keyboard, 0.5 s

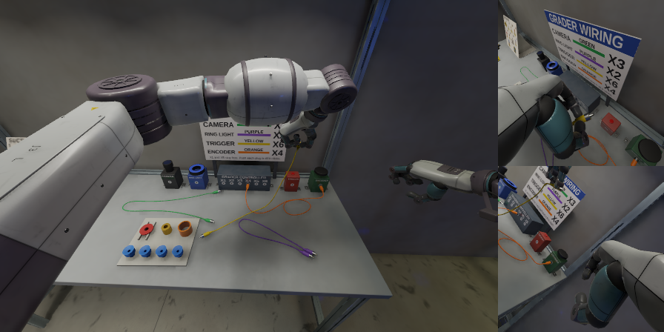R 522 390 421, 2 91 41, -43 -36 83, 16, tips 24 32 133, 25 84 135, 8 54 92. L 186 301 547, 35 92 21, 87 -23 -44, 0, tips 25 -44 133, 27 -71 135, 9 -55 79. Base. Camera 1491, 0 57 82, 100 0 0

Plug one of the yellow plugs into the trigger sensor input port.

L> d33 f133 w3 k17 q17 l6
